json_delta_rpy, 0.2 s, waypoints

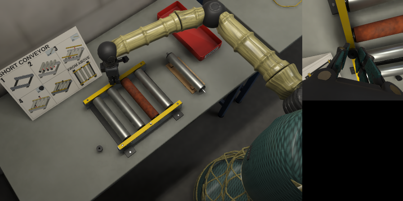R 874 -181 109, 0 1 -100, -49 87 0, 27. Base. Camera 457 398 1371, 15 -38 -91, -94 -35 -1

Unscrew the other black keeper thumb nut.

{"arm": {"position": {"x": 0.2, "y": -0.5, "z": 0.6}, "rotation": {"roll": 0.0, "pitch": 0.0, "yaw": 0.6}, "grip": 0.00}, "base": {"forward": 0.2, "left": 0.0, "turn_left": 0.0}}
